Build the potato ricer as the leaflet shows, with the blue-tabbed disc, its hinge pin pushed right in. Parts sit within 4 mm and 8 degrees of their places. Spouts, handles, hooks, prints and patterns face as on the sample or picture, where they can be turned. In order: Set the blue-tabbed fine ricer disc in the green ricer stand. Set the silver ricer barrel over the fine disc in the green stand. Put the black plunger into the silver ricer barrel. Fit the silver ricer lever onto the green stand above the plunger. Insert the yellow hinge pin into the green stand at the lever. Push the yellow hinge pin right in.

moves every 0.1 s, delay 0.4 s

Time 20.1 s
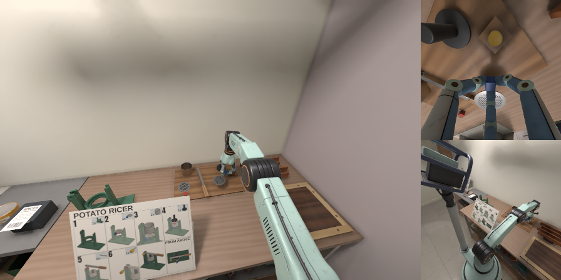C532 R522661413489599493543498410017t500483646i514508645m486508646e539584333

B500521500
Ri480486486 B500524501
B500528501
B500531500
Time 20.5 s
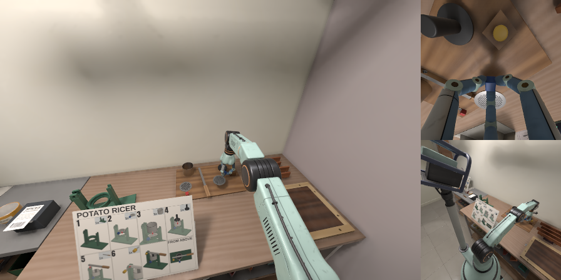C532 R521661413489599493543498410017t500483646i514508645m486508646e540584333

B500533500
B500535500
B500537501
B499538501
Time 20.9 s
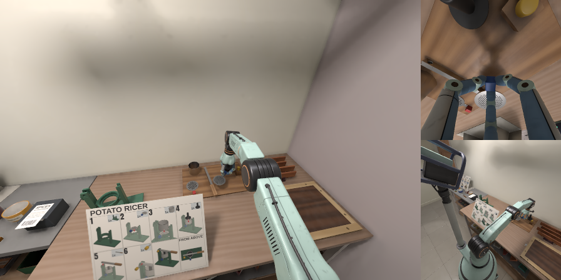C532 R521661413489599493543498410017t500483646i514508645m486508646e541584333

B499538501
B500536500
B500535500
B500534500
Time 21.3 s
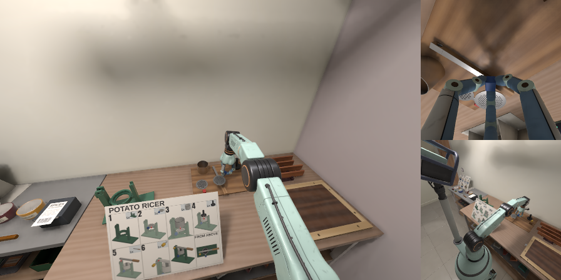C532 R521661413489599493543498410017t500483646i514508645m486508646e541584333

B500531500
B500528501
B500525501
B500521500
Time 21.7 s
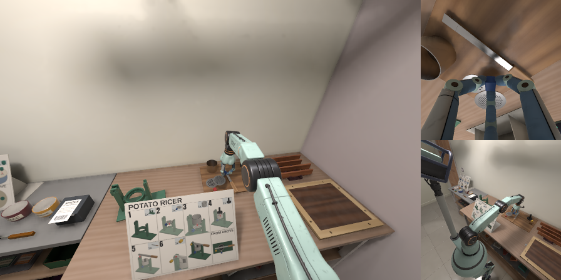C532 R521661413489599493543498410017t500483646i514508645m486508646e539584333

B500516500
B500512500
B500508500
hold
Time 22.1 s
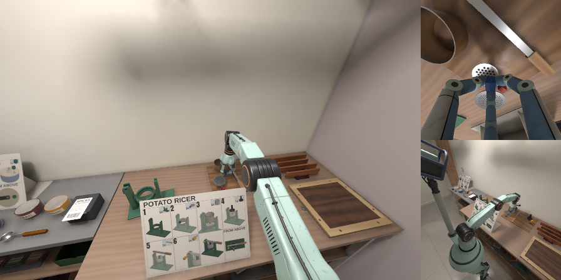C532 R522661413490599493543498410017t500483646i514508645m486508646e541584333

hold
hold
hold
hold
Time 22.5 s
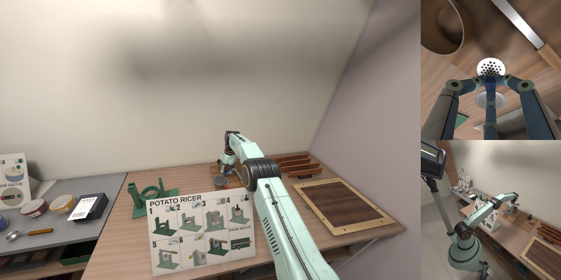C532 R522661413490599493543498410017t500483646i514508645m486508646e540584333

hold
hold
hold
R494495496500493500500
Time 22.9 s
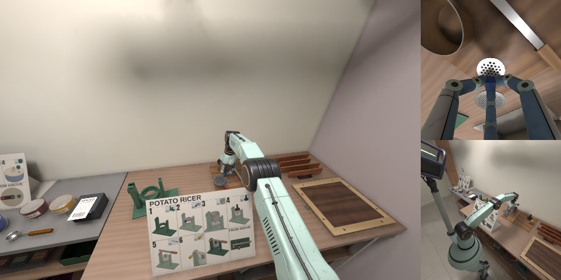C532 R521661413489599493543498410017t500483646i514508645m486508646e539584333

R487491493501484500500
R481487490501478500500
R478485488501475500500i480485487
R477485486501472501500
R477485486502472501500
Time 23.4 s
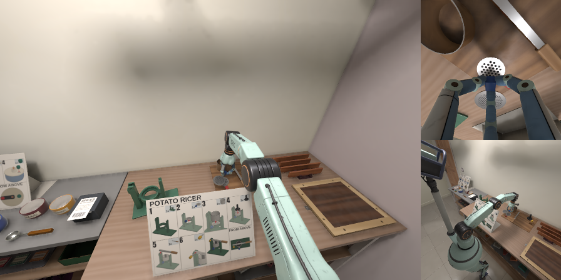C532 R521660412490599492547498412017t500483646i514508645m486508646e539583332

R478485487502473501500
R477484487501472501500
R478486487501473501500
R477486487502473501500
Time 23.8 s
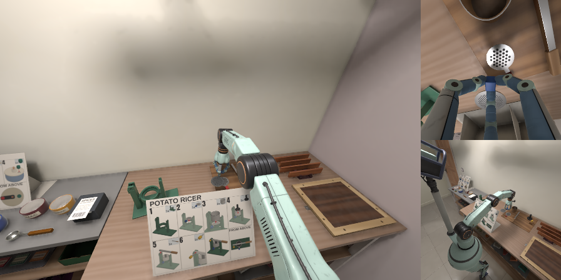C532 R513655408492599491572499431017t500483646i514508645m487508646e534576329

R477486487502473501500
R477486487501473501500
R477486487501473501500t501518491i480485486m519487487
R478487487502473500500
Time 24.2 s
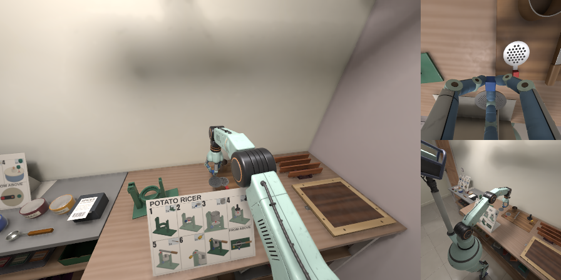C532 R502648401495599491596502471017t500483646i514508645m487508646e528568325

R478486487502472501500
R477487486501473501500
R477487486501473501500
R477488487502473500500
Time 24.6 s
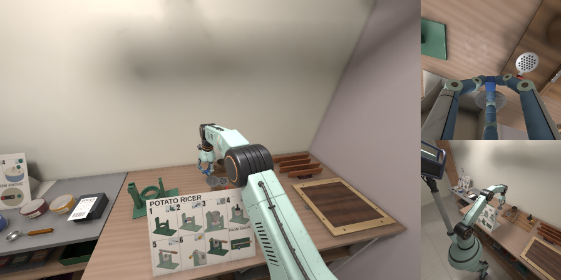C532 R492642396497600492599504512017t500483646i514508645m487508646e523563321

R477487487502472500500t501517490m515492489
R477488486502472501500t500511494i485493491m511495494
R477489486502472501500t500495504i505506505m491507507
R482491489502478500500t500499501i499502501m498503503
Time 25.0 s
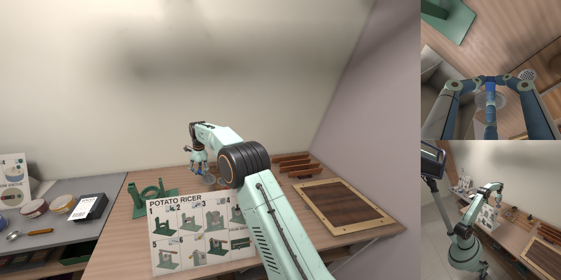C532 R482637390499600494586504551011t500484646i512509645m492504643e519558316

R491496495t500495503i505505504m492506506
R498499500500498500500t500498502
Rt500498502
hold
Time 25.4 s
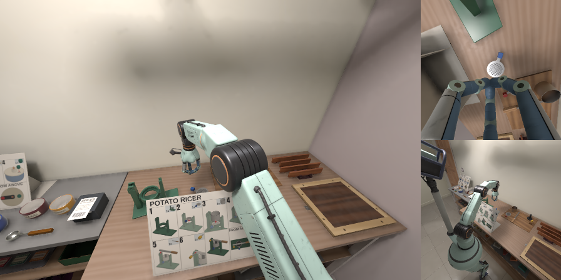C532 R472631384501600498557502582000t500490644i507502643m496501641e514554311

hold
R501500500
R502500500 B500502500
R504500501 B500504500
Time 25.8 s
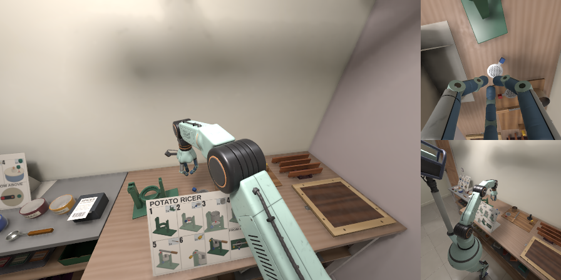C532 R470630382501600499549501587012t500486647i512507646m488507646e513553310

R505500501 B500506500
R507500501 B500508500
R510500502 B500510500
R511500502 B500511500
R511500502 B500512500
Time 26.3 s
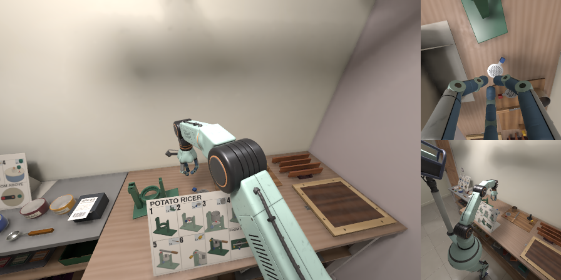C532 R471630383501600498549501587013t500486647i512507647m488507647e513553310

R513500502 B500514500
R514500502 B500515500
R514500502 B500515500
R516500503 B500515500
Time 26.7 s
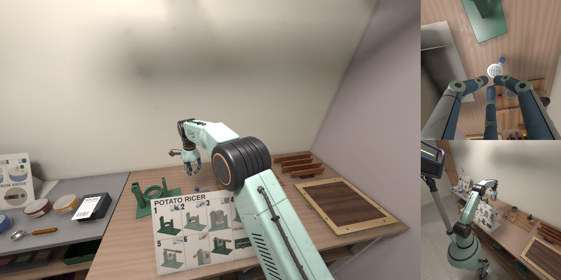C532 R475630383501600499549501587013t500486647i512507647m488507647e516551310

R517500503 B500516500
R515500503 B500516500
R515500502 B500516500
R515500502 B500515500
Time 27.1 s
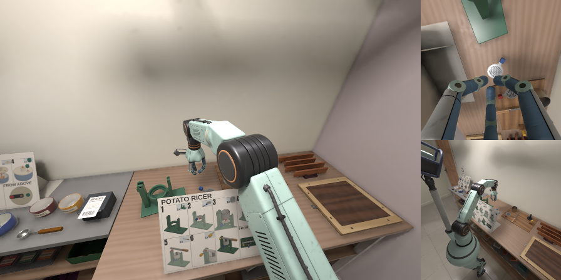C532 R481630384501600499549501587013t500486647i512507647m488507647e519549310

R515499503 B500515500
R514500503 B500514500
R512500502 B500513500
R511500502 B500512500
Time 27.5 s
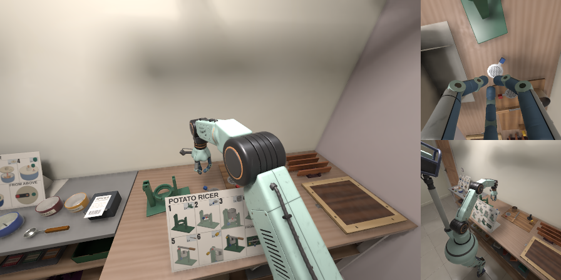C532 R488630386501600498549501587013t500486647i512507647m488507647e523548310

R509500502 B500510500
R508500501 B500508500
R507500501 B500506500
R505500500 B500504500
